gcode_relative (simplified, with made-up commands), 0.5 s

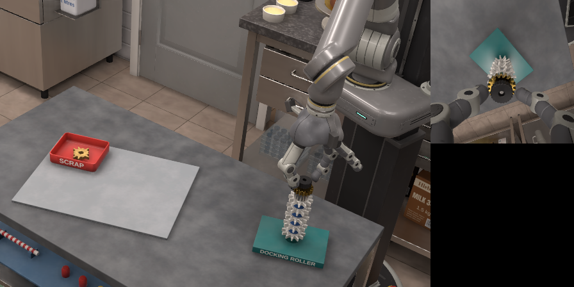R 518 226 209, 0 0 -100, -99 14 0, 39, tips 0 -32 176, 30 123 159, 0 30 178, -30 124 157. Camera 1533 1015 1154, -56 -60 -57, -78 62 10

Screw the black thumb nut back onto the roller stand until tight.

G91 G1 X0.0 Y0.0 Z0.0 A0.0 B0.0 C1.6 S30.1
M100 (thumb) 0.0 5.0 0.1
M100 (middle) 0.0 -3.6 0.1
